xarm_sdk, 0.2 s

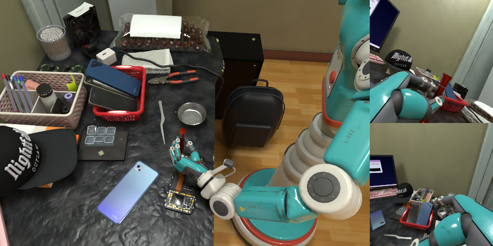R 422 -94 344, -5 79 -61, 99 10 5, 63, tips 10 -8 81, 14 69 82, 3 70 83, -8 70 80, -19 69 68. L 389 241 94, 42 -91 3, -87 -41 -27, 6, tips 12 -25 81, 13 -42 84, 2 -40 83, -9 -39 81, -14 -26 40. Camera 300 585 632, 15 -59 -80, -96 -27 2
right.set_servo_cartesian([422.3, -94.3, 344.1, 175.0, -52.2, 99.8])
right.set_gripper_position(850)
right.move_thumb(9.8, -7.6, 81.3)
right.move_index(13.9, 69.4, 82.1)
right.move_middle(2.6, 69.8, 82.7)
right.move_ring(-8.3, 70.1, 80.3)
right.move_little(-18.6, 68.6, 67.6)
left.set_servo_cartesian([389.4, 241.1, 93.6, -83.3, -74.5, -161.6])
left.set_gripper_position(82)
left.move_thumb(12.4, -25.3, 81.2)
left.move_index(13.4, -42.3, 84.1)
left.move_middle(2.5, -40.3, 83.4)
left.move_ring(-8.5, -38.8, 80.6)
left.move_little(-14.3, -25.8, 39.8)

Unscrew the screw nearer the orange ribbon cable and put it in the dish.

right.set_servo_cartesian([422.5, -94.2, 344.0, 174.9, -52.2, 99.8])
left.set_servo_cartesian([389.7, 240.9, 92.6, -83.3, -74.5, -154.6])
left.set_gripper_position(0)
left.move_thumb(11.1, -39.0, 75.2)
left.move_index(13.1, -31.5, 80.8)
left.move_middle(2.8, -35.0, 81.1)
left.move_ring(-8.3, -37.6, 80.2)
left.move_little(-13.5, -25.9, 39.5)
